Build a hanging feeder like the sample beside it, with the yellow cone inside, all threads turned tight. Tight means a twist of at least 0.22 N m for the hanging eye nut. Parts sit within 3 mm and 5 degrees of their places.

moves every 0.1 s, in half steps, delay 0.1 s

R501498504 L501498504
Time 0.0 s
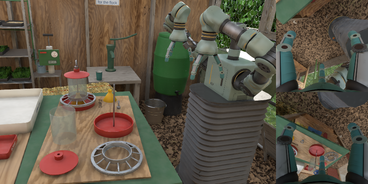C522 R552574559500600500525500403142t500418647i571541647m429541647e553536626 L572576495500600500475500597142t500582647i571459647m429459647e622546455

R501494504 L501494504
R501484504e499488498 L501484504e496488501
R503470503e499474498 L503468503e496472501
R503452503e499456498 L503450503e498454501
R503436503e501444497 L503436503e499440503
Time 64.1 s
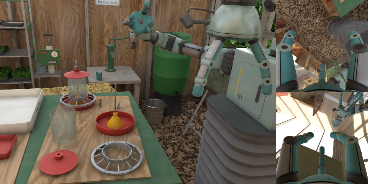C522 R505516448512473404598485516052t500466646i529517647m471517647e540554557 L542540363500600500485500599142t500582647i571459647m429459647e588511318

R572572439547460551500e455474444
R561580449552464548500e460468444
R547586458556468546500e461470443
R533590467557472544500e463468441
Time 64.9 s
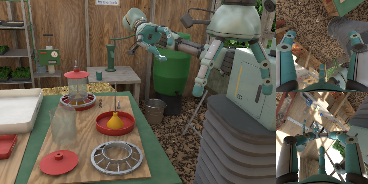C522 R517544436540539417588509547052t500466646i529517647m471517647e529545542 L542540363500600500485500599142t500582647i571459647m429459647e588511318

R478572503560496532500e477470445
R471564508557500531500e479468446
R464554512557504529500e482470447
R460546514554508528500e482472447
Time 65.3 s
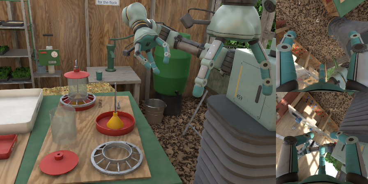C522 R513555438532568434586508550052t500466646i529517647m471517647e526540534 L542540363500600500485500599142t500582647i571459647m429459647e588511318

R459538516552510527500e484472448
R459528516549514525500e487474451
R458522519546516522500e487476451
R460514518541518522500e491476455
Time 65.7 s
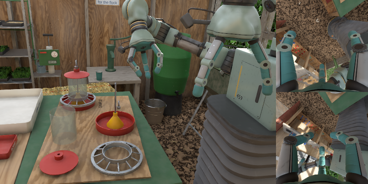C522 R506562441519586453588506547052t500466646i529517647m471517647e524536527 L542540363500600500485500599142t500582647i571459647m429459647e588511318

R462508517539518520500e491478456
R463502517535520522500e495476460
R465498516532520521500e495478461
R469494515529520517500e496480463
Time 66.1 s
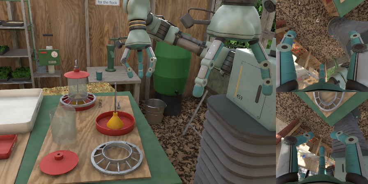C522 R499563444506595470592507539052t500466646i529517647m471517647e523533521 L542540363500600500485500599142t500582647i571459647m429459647e588511318

R473492514525520517500e497480467
R475490513522520516500e495484468
R479490512520518514500e497486472
R481488511517516513500e497488472
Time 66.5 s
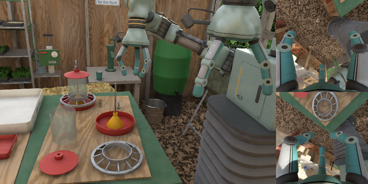C522 R495562446496598482595510531052t500466646i529517647m471517647e522530517 L542540363500600500485500599142t500582647i571459647m429459647e588511318

R484488508515516512500e497490473
R487488506512514511500e498490477
R489488506511512509500e499492479
R492490507509510507500
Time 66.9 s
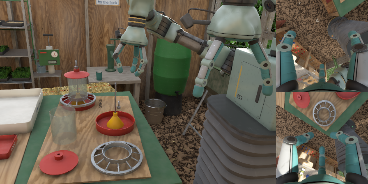C522 R492561447489599490596513524052t500466646i529517647m471517647e522528514 L542540363500600500485500599142t500582647i571459647m429459647e588511318

R496492506506508506500
R497494503504506505500
R499496503503504503500
hold
